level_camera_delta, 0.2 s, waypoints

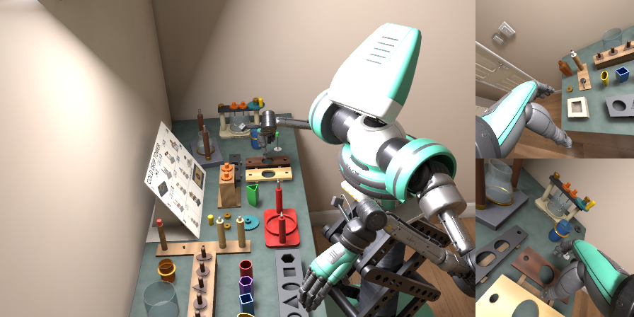R 22 1142 1813, 0 100 0, -9 0 100, 78, tips 15 0 125, 24 94 126, 7 93 126, -10 40 66, -21 39 60. L 134 917 828, 0 100 0, 91 0 42, 96, tips 15 12 123, 21 -106 124, 4 -106 125, -12 -107 122, -28 -104 102. Base. Camera 1226, -4 54 84, 100 8 0

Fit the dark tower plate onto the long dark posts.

R516512503501509499500t500500500i500500500m500500500l500500500 L500500500 B500500500
